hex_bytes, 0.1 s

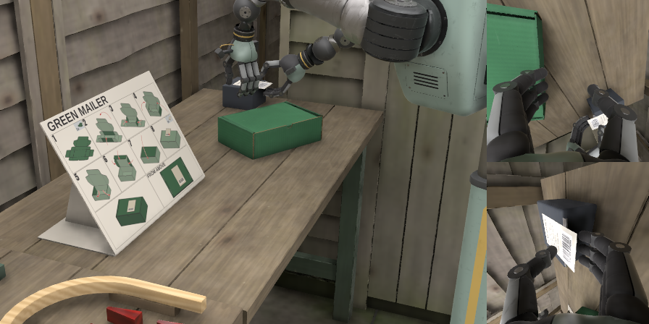R 77 623 2124, -79 57 23, 55 82 -16, 34, tips 0 -27 145, 23 25 147, 0 25 147, -23 25 147. L -13 559 1895, -11 98 14, -60 -17 78, 64, tips 0 42 145, 23 -40 147, 0 -40 147, -23 -40 147. Base. Camera 702, 0 39 92, 100 -1 0

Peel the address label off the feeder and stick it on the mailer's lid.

800800800800800800C5480084780B8008008008007E080D8008008008008008008008008007DC800800800800800800800800800800800800800800800
